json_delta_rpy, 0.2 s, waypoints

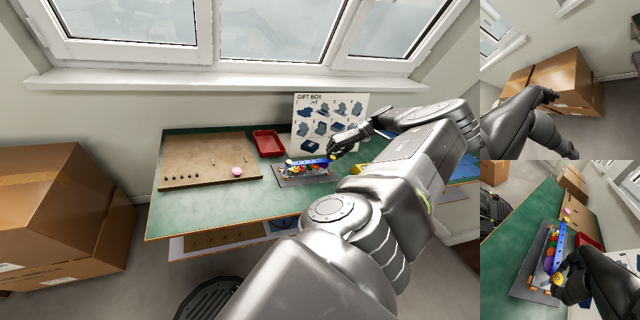R 139 -733 95, -1 0 -100, 70 72 0, 11, tips 15 28 124, 16 64 125, 6 44 72, -10 40 64, -21 39 58. L 451 241 248, 0 0 -100, -100 0 0, 96, tips 15 12 123, 21 -106 124, 4 -106 125, -13 -107 122, -28 -104 102. Base. Head -46 41. Camera 122 -63 559, 42 -54 -73, -71 -70 10

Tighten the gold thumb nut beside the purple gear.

{"right": {"position": {"x": 0.0, "y": 0.8, "z": 0.7}, "rotation": {"roll": -0.2, "pitch": -0.4, "yaw": -26.2}, "grip": 0.00, "thumb": {"thumb_x": 1.1, "thumb_y": 10.7, "thumb_z": -2.0}, "index": {"index_x": 1.0, "index_y": -8.0, "index_z": -2.1}, "middle": {"middle_x": 0.0, "middle_y": 0.0, "middle_z": -2.9}, "ring": {"ring_x": 0.0, "ring_y": 0.0, "ring_z": -2.9}, "little": {"little_x": 0.7, "little_y": 0.5, "little_z": -1.6}}, "left": {"position": {"x": -0.8, "y": 0.6, "z": 0.3}, "rotation": {"roll": -0.1, "pitch": 0.0, "yaw": 0.0}}}
